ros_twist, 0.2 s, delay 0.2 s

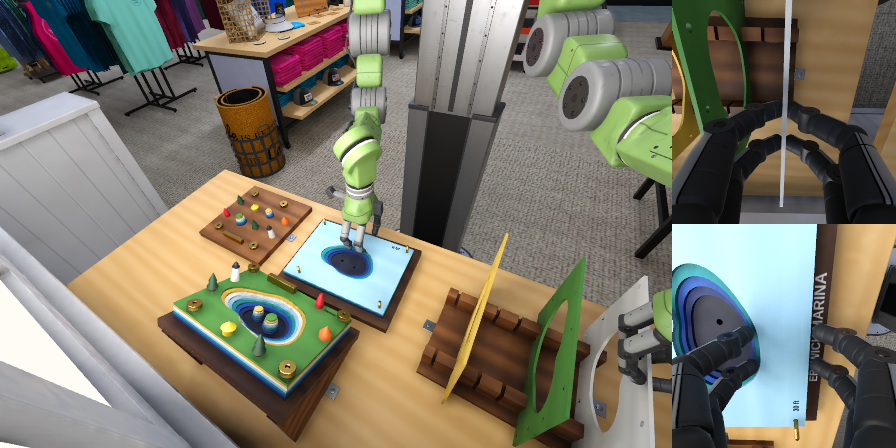R 442 -32 49, 1 1 -100, -100 -6 -1, 53, tips 18 -35 146, 18 34 146, -18 34 146, -18 -34 146. L 572 451 198, 0 0 -100, -1 100 0, 0, tips 18 7 145, 18 -7 146, -18 -7 146, -18 7 146. Base. Camera 873 235 622, -55 -44 -71, -54 83 -10

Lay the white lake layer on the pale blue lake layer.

right_twist: {linear: {x: 0.001, y: -0.001, z: 0.002}, angular: {x: 0.00, y: 0.00, z: 0.00}}
right_gripper: {position: 0.055}
right_thumb: {thumb_x: 0.000, thumb_y: 0.000, thumb_z: 0.000}
right_index: {index_x: 0.000, index_y: 0.000, index_z: 0.000}
right_middle: {middle_x: 0.000, middle_y: 0.000, middle_z: 0.000}
right_ring: {ring_x: 0.000, ring_y: 0.000, ring_z: 0.000}
left_twist: {linear: {x: -0.002, y: 0.000, z: 0.017}, angular: {x: 0.00, y: 0.00, z: 0.00}}
left_gripper: {position: 0.000}
left_thumb: {thumb_x: 0.000, thumb_y: 0.000, thumb_z: 0.000}
left_index: {index_x: 0.000, index_y: 0.000, index_z: 0.000}
left_middle: {middle_x: 0.000, middle_y: 0.000, middle_z: 0.000}
left_ring: {ring_x: 0.000, ring_y: 0.000, ring_z: 0.000}
cmd_vel: {linear: {x: 0.000, y: 0.000}, angular: {z: 0.00}}
